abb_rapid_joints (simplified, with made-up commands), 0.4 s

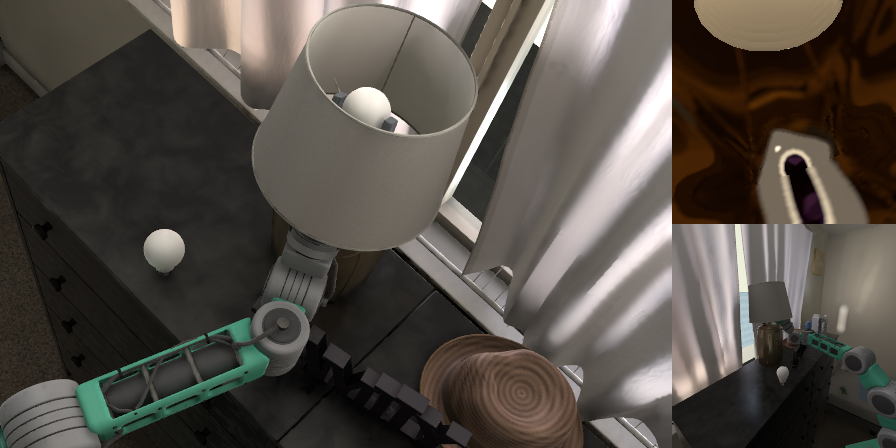R joints 65 27 11 56 -47 -59 162, 474 -529 398, 52 -22 82, 54 83 -12, 58. Torso joints 516. Camera -160 -346 1271, 48 -15 -87, -2 -99 16
MoveAbsJ [65.4,26.9,11.2,56.4,-47.1,-58.6,162.4], v10, fine, tool0;
g_MoveTo 58.2;
Set_torso [515.9];

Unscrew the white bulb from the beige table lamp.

MoveAbsJ [67.4,32.8,9.5,49.4,-53.8,-56.7,164.7], v80, fine, tool0;
g_MoveTo 55.1;
